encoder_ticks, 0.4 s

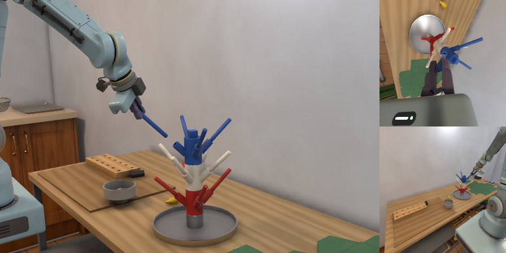R joints 33 7 -10 123 32 48 -28, 427 -213 354, 51 14 -85, 72 48 51, 10. Torso joints 582. Base. Camera -105 -1153 521, 58 79 -20, 80 -60 -3
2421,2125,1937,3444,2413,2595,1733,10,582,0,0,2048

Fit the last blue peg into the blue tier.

2423,2151,1940,3435,2435,2581,1718,0,583,0,0,2048
